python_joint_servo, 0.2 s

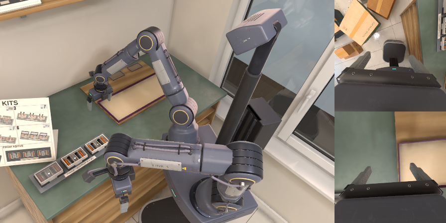R joints 37 26 -6 99 -27 36 42, 378 -527 81, 6 -14 -99, -91 -42 0, 110. L joints -25 19 0 90 -18 81 29, 429 118 318, 0 0 -100, 0 -100 0, 110. Torso joints 584. Base. Camera 535 535 1135, -33 -62 -71, -93 34 13
right.servo_j([0.650, 0.449, -0.096, 1.731, -0.473, 0.628, 0.739])
right.gripper.move(0.110)
left.servo_j([-0.436, 0.326, -0.006, 1.562, -0.318, 1.413, 0.507])
left.gripper.move(0.110)
torso.move(0.584)
base.move(0.000, 0.000, 0.000)

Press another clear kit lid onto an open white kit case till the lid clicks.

right.servo_j([0.788, 0.432, -0.081, 1.706, -0.421, 0.616, 0.572])
base.move(0.000, 0.000, 0.001)
